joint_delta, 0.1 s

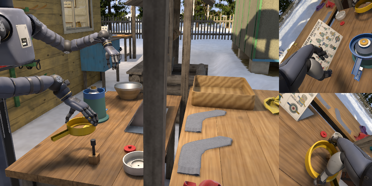R joints 21 57 -57 122 12 -68 71, 431 -243 143, -1 -1 -100, 100 -9 -1, 96, tips 15 -23 117, 21 115 118, 4 116 120, -12 115 117, -28 108 100. L joints 37 53 -28 99 79 -74 -26, 539 277 304, 0 -1 -100, -61 79 -1, 40, tips 15 -20 124, 23 -74 125, 6 -74 125, -10 -40 66, -21 -39 59. Torso joints 811. Base. Camera 669 -1314 614, 3 96 -29, 100 -3 -1

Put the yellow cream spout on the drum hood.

R543493489493554536407500t498520506i498488504m500489503r501496502l500500500 L500500500500500500500499t500500500i500500500m500500500r500500500l500500500 B500500500
